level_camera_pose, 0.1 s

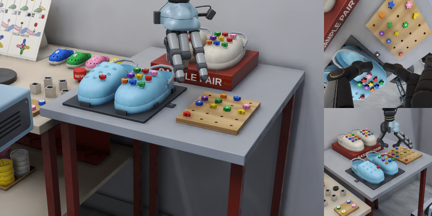R 47 433 1266, 0 100 -2, 26 -2 -96, 24, tips 0 -25 158, 30 124 157, 0 23 160, -30 125 157. Camera 1386, 1 40 92, 100 -1 0
R512608567500600498526498404024t500500500i500500500m500500500r500500500

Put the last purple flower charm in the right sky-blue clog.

R525613568500600499529499404024r500499501
